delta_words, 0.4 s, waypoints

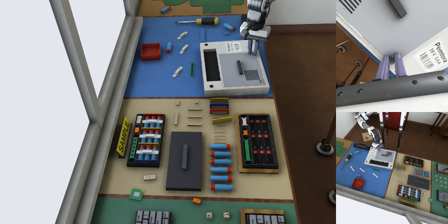R 289 868 1235, 0 100 0, -89 0 45, 13. Base. Camera 1679, -5 69 72, 100 8 0

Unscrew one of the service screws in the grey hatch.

R left 1 up 1 near 1 ccw 25 close 13
